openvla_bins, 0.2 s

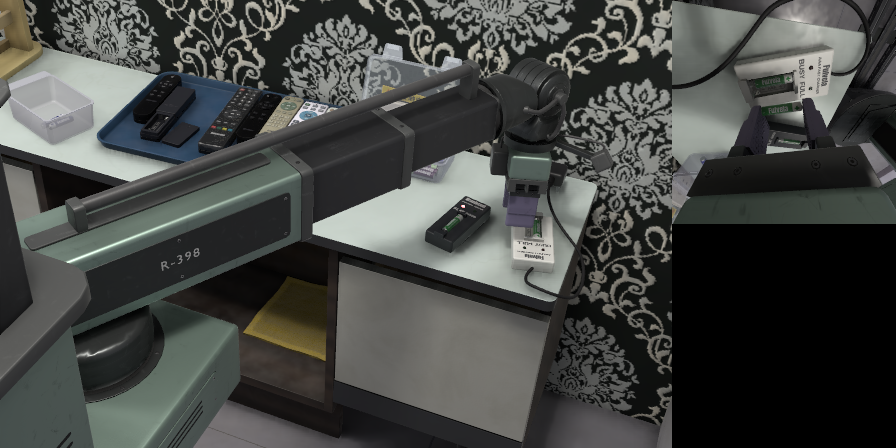R 259 -22 1371, -4 86 50, -8 50 -86, 44. Camera 869, 3 -79 -61

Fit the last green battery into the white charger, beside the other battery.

133 130 127 127 134 132 106
